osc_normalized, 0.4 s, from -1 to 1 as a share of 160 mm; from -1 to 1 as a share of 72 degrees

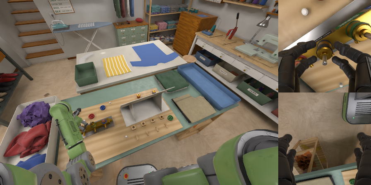R 106 -496 159, 0 0 -100, 0 100 0, 126, tips 18 -74 147, 18 74 147, -18 74 147, -18 -74 147. L 436 387 89, -1 0 -100, -28 -96 0, 34, tips 18 25 146, 18 -25 146, -18 -24 146, -18 24 146. Base. Camera 109 -8 824, 64 -7 -76, -10 -99 0

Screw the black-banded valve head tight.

[0.000, 0.000, 0.000, 0.000, 0.000, 0.000, -1.00, 0.000, 0.000, 0.000, 0.000, 0.000, 0.000, 0.000, 0.000, 0.000, 0.000, 0.000, 0.000, 0.000, 0.001, 0.002, 0.000, 0.001, -0.007, 0.63, 0.000, -0.037, 0.000, 0.000, 0.034, -0.001, 0.000, 0.033, 0.000, 0.000, -0.035, 0.001, 0.000, 0.000, 0.000]
